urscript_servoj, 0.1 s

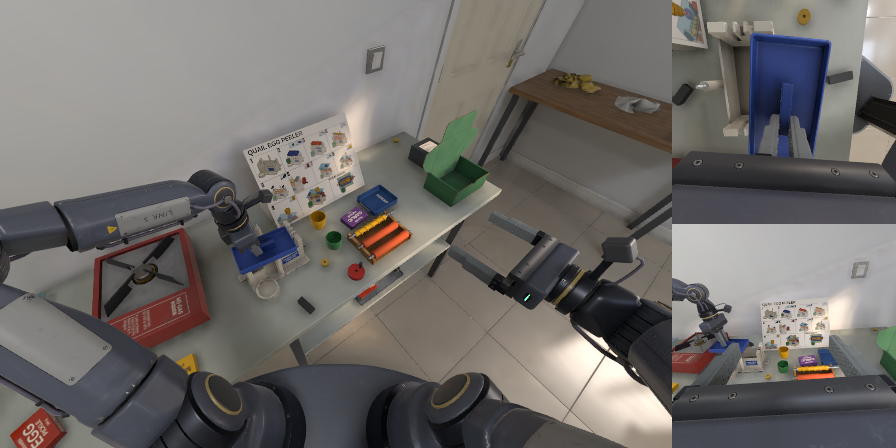R joints 51 -25 -3 137 72 80 53, 319 -243 1200, 78 61 -12, 62 -79 0, 110. L joints 44 31 58 109 134 -60 -25, 437 211 988, 8 -13 -99, -87 -50 0, 11. Torso joints 542. Base. Camera 49 0 1552, 64 0 -77, 0 -100 0
servoj([0.8827, -0.4329, -0.0584, 2.3952, 1.2518, 1.4046, 0.9191]) # right
rq_move(0) # right
servoj([0.7626, 0.5430, 1.0095, 1.8971, 2.3354, -1.0557, -0.4401]) # left
rq_move(229) # left
set_torso([0.542])
set_base([0.000, 0.000, 0.0000])

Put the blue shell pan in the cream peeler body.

servoj([0.6470, 0.5559, 0.9638, 1.9286, 2.3069, -1.0225, -0.2471]) # left
rq_move(238) # left
set_base([0.000, 0.000, 0.0004])
